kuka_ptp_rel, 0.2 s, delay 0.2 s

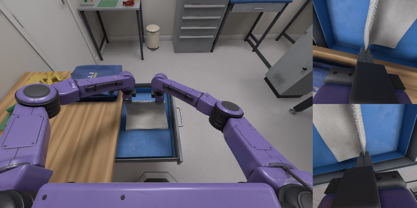R joints 67 6 96 54 -88 -91 -15, 593 -16 805, 9 0 -100, 100 3 9, 5. L joints 87 26 66 74 -72 -80 -14, 588 177 824, 9 14 -99, -100 -3 -9, 5. Torso joints 779. Base. Head 0 56. Camera 121 0 1482, 56 0 -83, 0 -100 0

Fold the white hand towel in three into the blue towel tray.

R: PTP_REL {A1 -0.11, A2 -0.52, A3 -0.15, A4 -1.14, A5 -0.14, A6 0.61, A7 -0.74}
R: GRIP(0.0)
L: PTP_REL {A1 -0.34, A2 -0.30, A3 -0.08, A4 -0.62, A5 -0.13, A6 0.35, A7 -0.34}
L: GRIP(0.0)
